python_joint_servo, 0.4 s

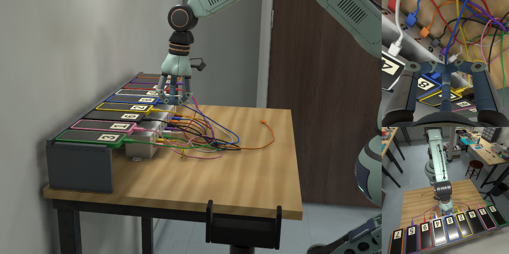R joints 3 31 79 4 53 -110, 585 -19 107, 12 5 -99, -26 97 1, 0, tips 0 -7 133, 7 5 133, -5 5 133. Torso joints 198. Base. Camera 321 1302 474, 15 -94 -31, -99 -16 1
arm.servo_j([0.054, 0.541, 1.377, 0.077, 0.924, -1.927])
arm.gripper.move(0.000)
arm.move_thumb(0.000, -0.007, 0.133)
arm.move_index(0.007, 0.005, 0.133)
arm.move_middle(-0.005, 0.005, 0.133)
torso.move(0.198)
base.move(0.000, 0.000, 0.000)

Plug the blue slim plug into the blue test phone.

arm.servo_j([0.054, 0.563, 1.335, 0.076, 0.941, -1.926])
arm.gripper.move(0.012)
arm.move_thumb(0.000, 0.010, 0.119)
arm.move_index(-0.013, -0.008, 0.113)
arm.move_middle(0.015, -0.009, 0.111)
